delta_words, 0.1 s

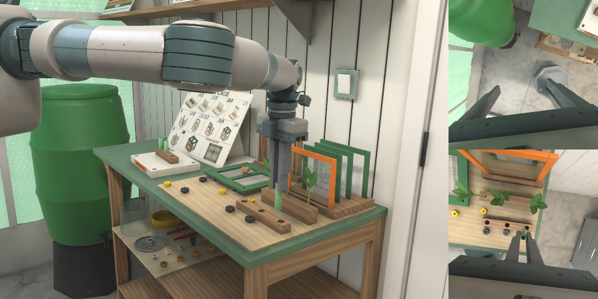R 132 333 896, 0 100 0, 55 0 -83, 15. L -771 117 1491, 0 100 0, 86 0 -52, 128. Base. Camera 456, 0 26 96, 100 0 0

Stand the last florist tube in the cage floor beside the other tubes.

R left 31 up 9 away 47 tipaway 0 close 15 L right 0 tipaway 0 B500500500
